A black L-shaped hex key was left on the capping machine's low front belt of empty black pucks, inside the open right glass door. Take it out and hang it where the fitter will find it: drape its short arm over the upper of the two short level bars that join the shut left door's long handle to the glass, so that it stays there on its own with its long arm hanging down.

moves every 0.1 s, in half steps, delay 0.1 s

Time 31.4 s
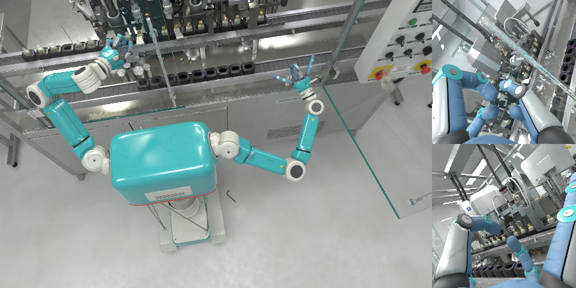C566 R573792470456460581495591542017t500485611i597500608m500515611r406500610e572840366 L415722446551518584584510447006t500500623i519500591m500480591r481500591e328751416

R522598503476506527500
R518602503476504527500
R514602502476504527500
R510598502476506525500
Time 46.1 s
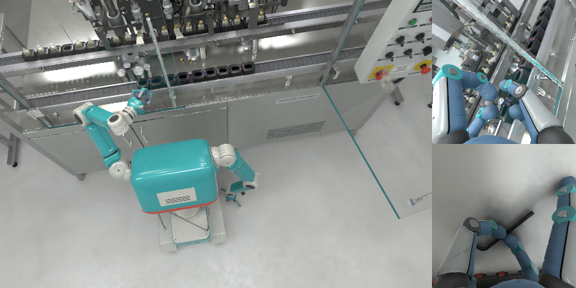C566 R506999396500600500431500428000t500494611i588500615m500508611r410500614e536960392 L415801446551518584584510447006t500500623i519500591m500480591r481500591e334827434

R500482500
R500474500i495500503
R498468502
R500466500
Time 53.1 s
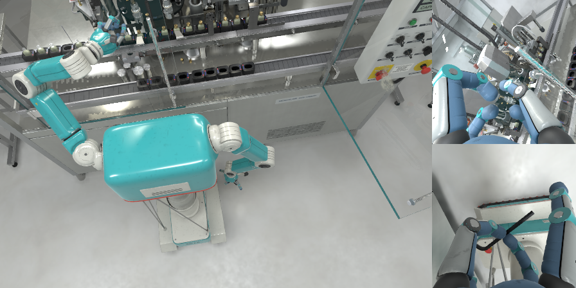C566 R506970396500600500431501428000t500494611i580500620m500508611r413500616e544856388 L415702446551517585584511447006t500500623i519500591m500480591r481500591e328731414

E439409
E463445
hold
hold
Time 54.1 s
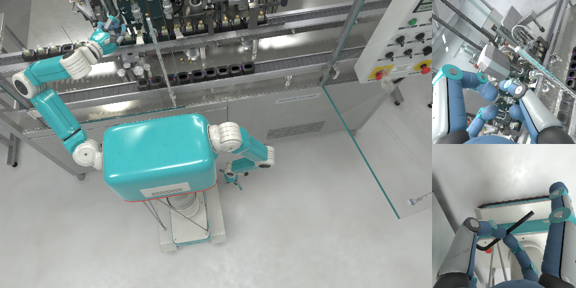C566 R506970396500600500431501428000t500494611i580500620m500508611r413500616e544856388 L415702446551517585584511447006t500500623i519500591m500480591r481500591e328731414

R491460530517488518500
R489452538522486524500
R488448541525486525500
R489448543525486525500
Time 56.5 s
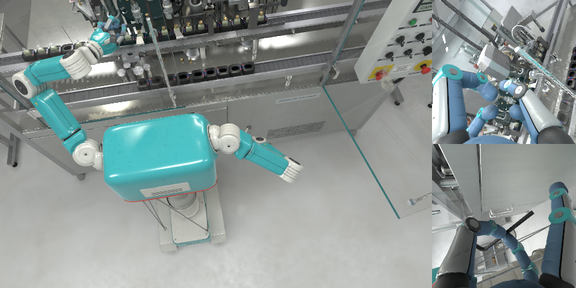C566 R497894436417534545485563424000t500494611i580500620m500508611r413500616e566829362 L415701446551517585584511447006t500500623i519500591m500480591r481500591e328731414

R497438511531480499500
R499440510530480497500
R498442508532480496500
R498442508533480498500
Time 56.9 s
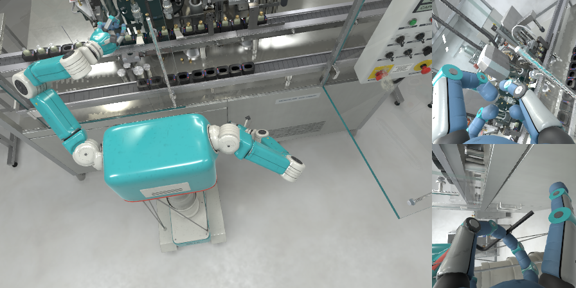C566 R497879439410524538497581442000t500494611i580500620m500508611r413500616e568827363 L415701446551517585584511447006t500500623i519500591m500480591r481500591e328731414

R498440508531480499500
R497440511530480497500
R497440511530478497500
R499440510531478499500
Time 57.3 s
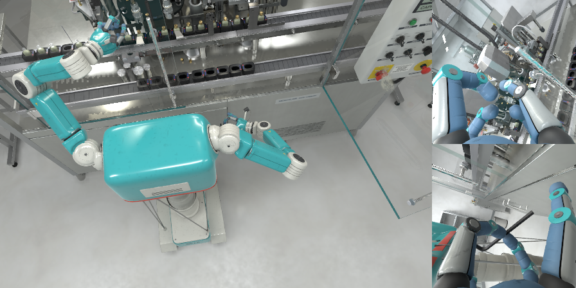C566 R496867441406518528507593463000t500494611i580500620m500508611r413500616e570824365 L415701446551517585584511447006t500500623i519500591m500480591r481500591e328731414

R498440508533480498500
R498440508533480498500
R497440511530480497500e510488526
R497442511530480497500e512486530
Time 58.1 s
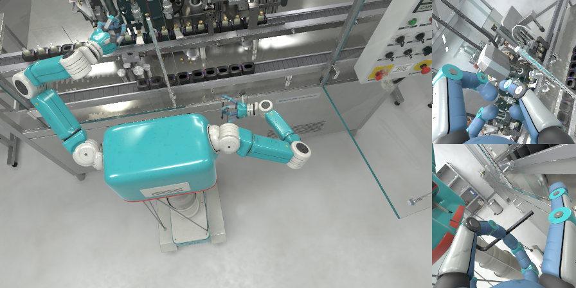C566 R495843445402517505517598513000t500494611i580500620m500508611r413500616e574820376 L415701446551517585584511447006t500500623i519500591m500480591r481500591e328732414

R499468514528482485500
R499470514527482483500
R498470513529484482500
R498470513529484482500
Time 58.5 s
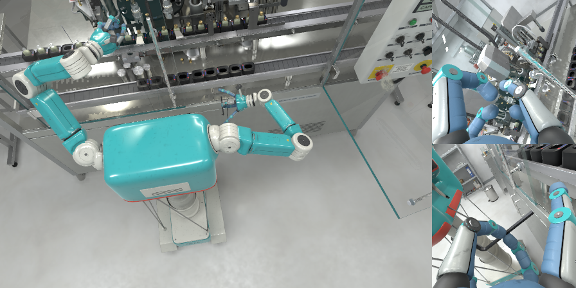C566 R494836448404529497525590536000t500494611i580500620m500508611r413500616e576815384 L415701446551517585584511447006t500500623i519500591m500480591r481500591e328732414

R498472513527482483500
R499472514527482483500
R499470514530482484500
R498470513530482484500e505464529
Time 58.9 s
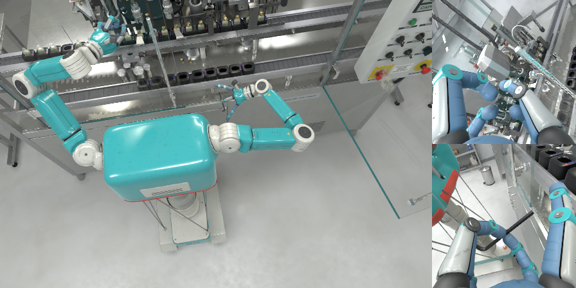C566 R494831451410543492531576558000t500494611i580500620m500508611r413500616e577809392 L415702446551517585584511447006t500500623i519500591m500480591r481500591e328732414

R498470513529484482500e503460530
R499470514529484482500
R499472514527482483500
R498472513527482483500
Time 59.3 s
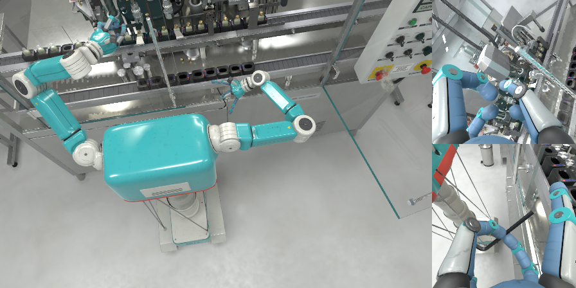C566 R494825454418556492531556577000t500494611i580500620m500508611r413500616e578802398 L415701446551517585584511447006t500500623i519500591m500480591r481500591e328731414

R498470513529484482500
R499472514529484482500
R499474519529486482500t500504497i499500500m500496498
R499478523529488482500
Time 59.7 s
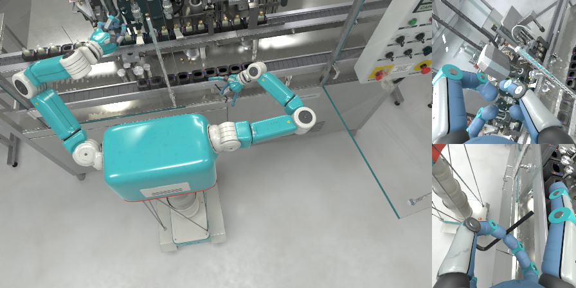C566 R494820458427568495526535590000t500494611i580500620m500508611r413500616e577795404 L415701446551517585584511447006t500500623i519500591m500480591r481500591e328731414

R501482527531492481500
R503484530532494480500
R501486531531494478500
R502486533530496479500
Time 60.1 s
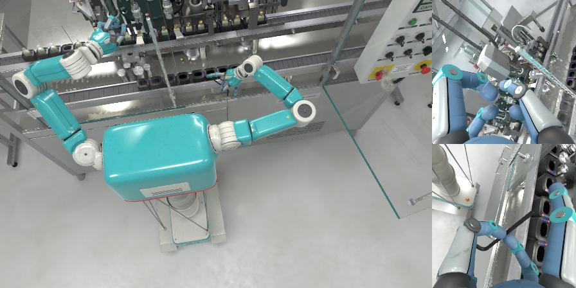C566 R494816464438578507523509597000t500495611i579500620m500508611r413500616e576789409 L415701446551517585584511447006t500500623i519500591m500480591r481500591e328731414

R502486533531496481500
R502486533532494480500
R502484533532494480500
R502486533532496480500
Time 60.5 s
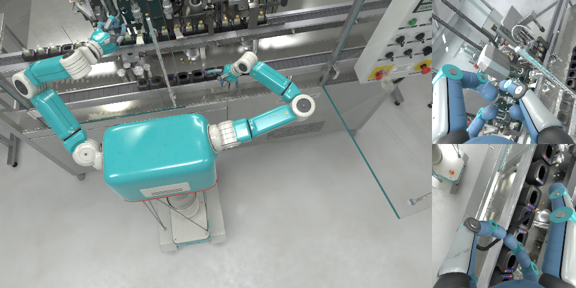C566 R495814472450584524518483597000t500495611i579500620m500508611r413500616e575783412 L415701446551517585584511447006t500500623i519500591m500480591r481500591e328731414

R502488533532496480500
R504490532532496480500
R505494534532498480500
R506498536531500481500
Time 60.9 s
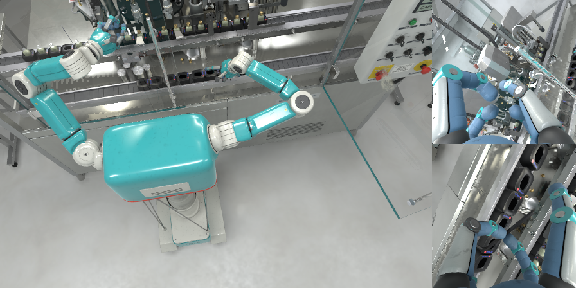C566 R496811480462582543511458590000t500495611i579500620m500508611r413500616e574782415 L415701446551517585584511447006t500500623i519500591m500480591r481500591e328731414

R508502535531500483500
R509506534533500482500
R510510535533502482500
R511510537534502483500
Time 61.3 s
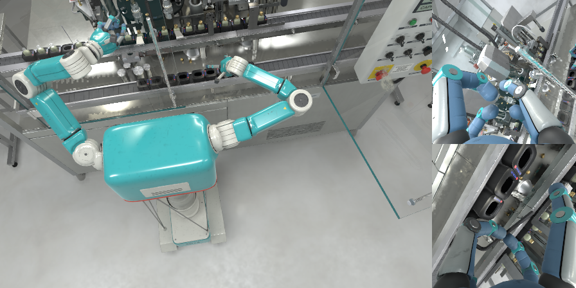C566 R498812488474574562503437577000t500495611i579500620m500508611r413500616e573784418 L415702446551517585584511447006t500500623i519500591m500480591r481500591e328731414

R511510537534502483500
R510508535533502482500
R508506527526502485500
R505504518517502490500
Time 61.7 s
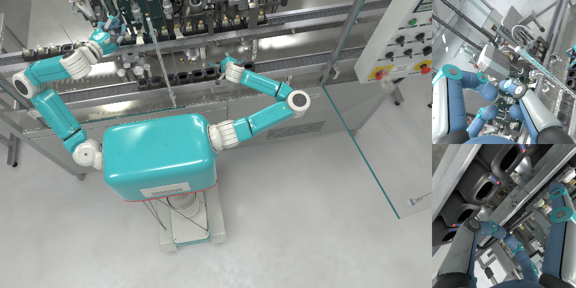C566 R501814497483559579495420559000t500494611i579500620m500508611r413500616e572791420 L415701446551517585584511447006t500500623i519500591m500480591r481500591e328731414

R502500508509500495500
R501498502503500498500t500503498m500495497
hold
hold
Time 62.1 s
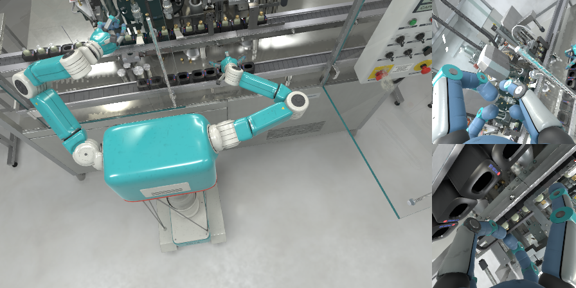C566 R501815500487553584491415553000t500494611i579500620m500508611r413500616e572793421 L415701446551517585584511447006t500500623i519500591m500480591r481500591e328731414

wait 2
R501496497
hold
R501496497
hold
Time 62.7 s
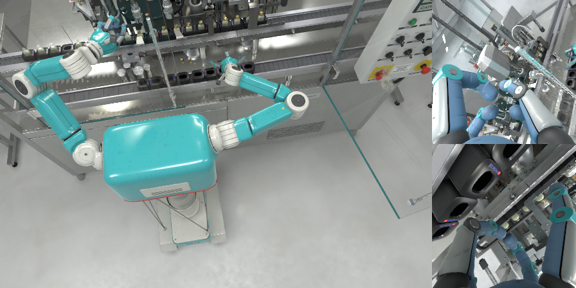C566 R502815499487553584491415553000t500494611i579500620m500508611r413500616e572793420 L415701446551517585584511447006t500500623i519500591m500480591r481500591e328731414

hold
R502514503505500502500
R505530509510500501500
R506538510511500503500
R503536510511500503500
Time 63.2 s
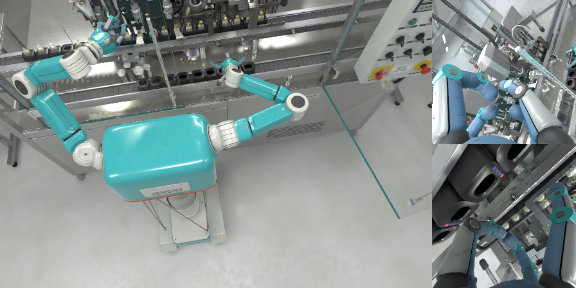C566 R502818501486550585492414550000t500494611i579500620m500508611r413500616e572796419 L415701446551517585584511447006t500500623i519500591m500480591r481500591e328731414

R500530504507500501500
R500524500
R501518497
R501510497
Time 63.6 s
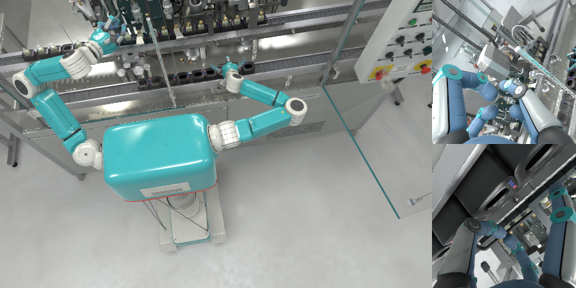C566 R502825502486546588492411545000t500494611i579500620m500508611r413500616e572803418 L415701446551517585584511447006t500500623i519500591m500480591r481500591e328731414

R502504499
R500502500
R499500498
hold
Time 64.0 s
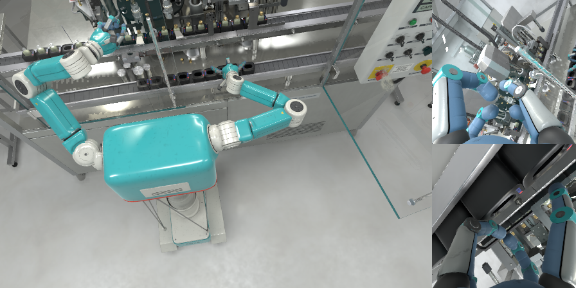C566 R503827502486546588492411545000t500494611i579500620m500508611r413500616e572804417 L415701446551517585584511447006t500500623i519500591m500480591r481500591e328731414

hold
hold
Rt500502499m500497499
Rt500501500m500499500
Rt500498500m500502500
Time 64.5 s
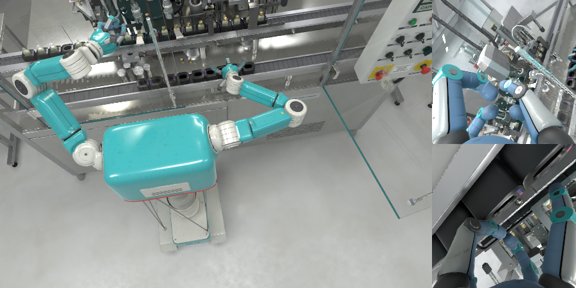C566 R502828502486546588492411545000t500494611i579500620m500508611r413500616e572804417 L415702446551517585584511447006t500500623i519500591m500480591r481500591e328731414

Rt500497500m500503500
hold
Rt500497500m500502500
hold
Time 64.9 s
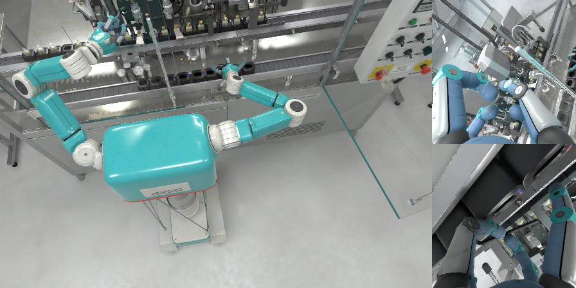C566 R502827502486546588492411545004t500493611i579500620m500510611r413500616e572804417 L415701446551517585584511447006t500500623i519500591m500480591r481500591e328731414

Rt500497500
Rt500497501
hold
R501500497t500497502m500499500
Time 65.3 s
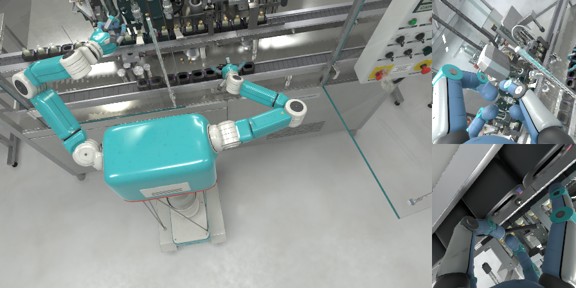C566 R502827502486546588492411545006t500492610i579500620m500511611r413500616e572804418 L415701446551517585584511447006t500500623i519500591m500480591r481500591e328731414

R501498493
R503494489t500497502
R503488485
R501478486496500500500i502500499r499500499
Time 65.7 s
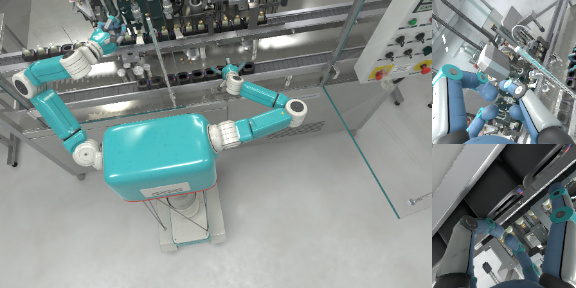C566 R503827501486546588492411545007t500490611i579500620m500510611r413500616e572803417 L415702446551517585584511447006t500500623i519500591m500480591r481500591e328731414

R502470487487500498500i509500495r495500496
R501462493479500495500t500496500i510500494m500505500r494500495
R501454497472500495500i510500493r493500494
R500460500476500497500i509500493r495500495
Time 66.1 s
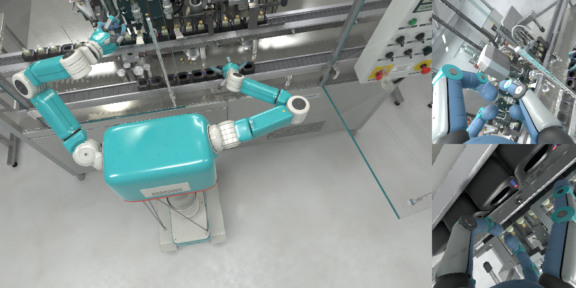C566 R503822498487554583491416553009t500488612i586500616m500511611r410500614e573795418 L415701446551517585584511447006t500500623i519500591m500480591r481500591e328731414

R500478500487500498500r496500497
hold
Ri503500498
hold
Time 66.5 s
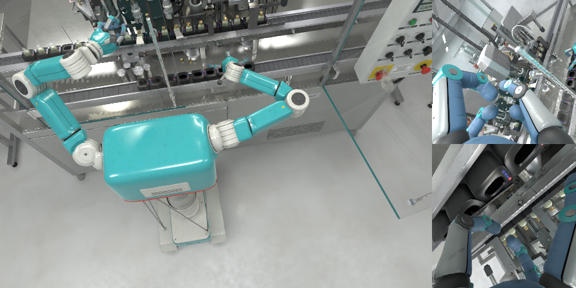C566 R503817498488563577490422562017t500485612i594500610m500515611r404500609e572790421 L415702446551517585584511447006t500500623i519500591m500480591r481500591e328731414

hold
hold
hold
hold
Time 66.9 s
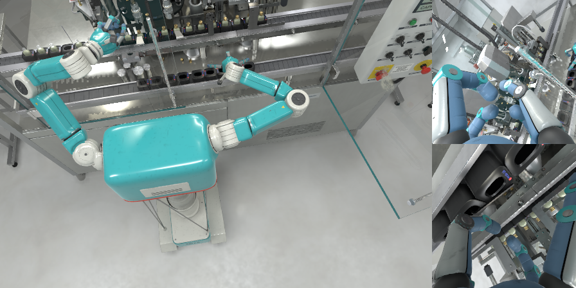C566 R503817498488563577490422562017t500485612i596500609m500515611r404500609e572790421 L415701446551517585584511447006t500500623i519500591m500480591r481500591e328731414

hold
hold
hold
hold
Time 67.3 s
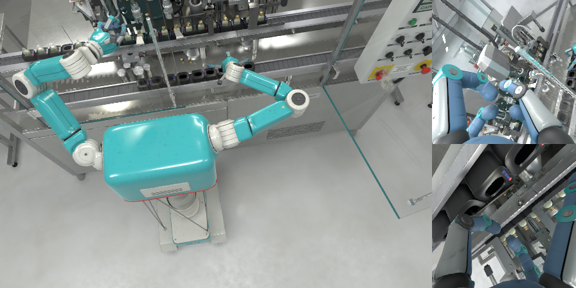C566 R503817498488563577490422562017t500485612i596500609m500515611r404500609e572790421 L415701446551517585584511447006t500500623i519500591m500480591r481500591e328731414

hold
hold
hold
hold
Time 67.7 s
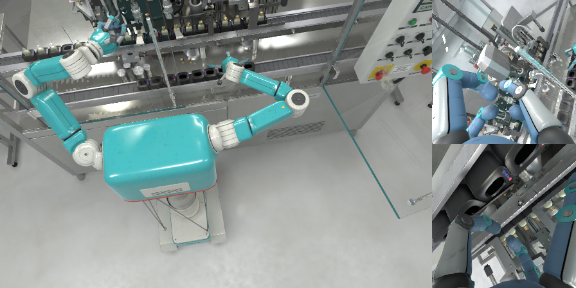C566 R503817498488563577490422562017t500485612i596500609m500515611r404500609e572790421 L415701446551517585584511447006t500500623i519500591m500480591r481500591e328731414

hold
hold
hold
hold
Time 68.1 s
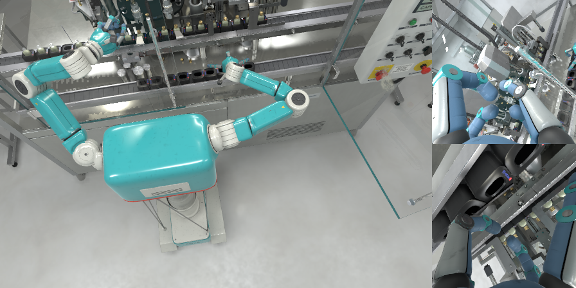C566 R503817498488563577490422562017t500485612i596500609m500515611r404500609e572790421 L415701446551517585584511447006t500500623i519500591m500480591r481500591e328731414

hold
hold
hold
hold
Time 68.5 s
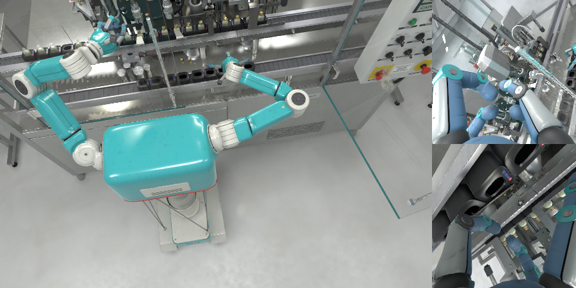C566 R503817498488563577490422562017t500485612i596500609m500515611r404500609e572790421 L415701446551517585584511447006t500500623i519500591m500480591r481500591e328731414

hold
hold
hold
hold
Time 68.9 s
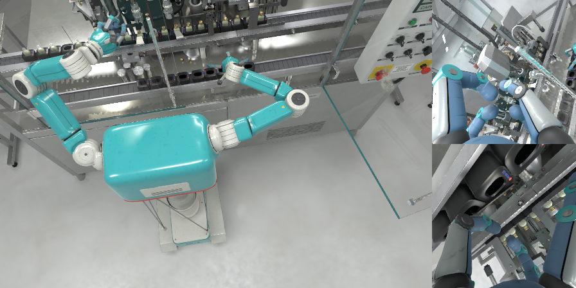C566 R503817498488563577490422562017t500485612i596500609m500515611r404500609e572790421 L415701446551517585584511447006t500500623i519500591m500480591r481500591e328731414

hold
hold
hold
hold
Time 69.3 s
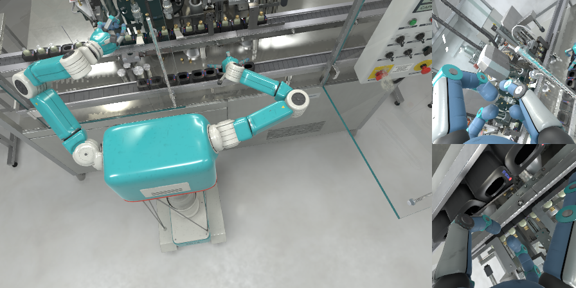C566 R503817498488563577490422562017t500485612i596500609m500515611r404500609e572790421 L415701446551517585584511447006t500500623i519500591m500480591r481500591e328731414

hold
hold
hold
hold
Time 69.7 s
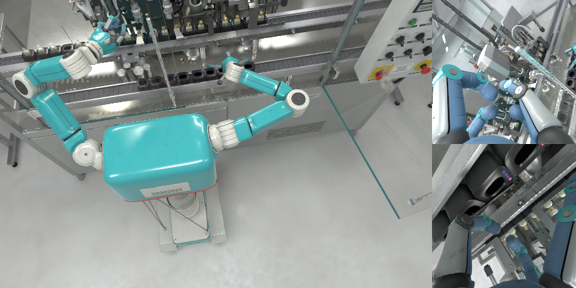C566 R503817498488563577490422562017t500485612i596500609m500515611r404500609e572790421 L415701446551517585584511447006t500500623i519500591m500480591r481500591e328731414

hold
hold
hold
hold
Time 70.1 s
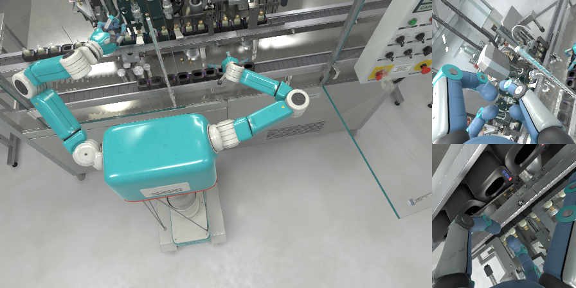C566 R503817498488563577490422562017t500485612i596500609m500515611r404500609e572790421 L415701446551517585584511447006t500500623i519500591m500480591r481500591e328731414

hold
hold
hold
hold
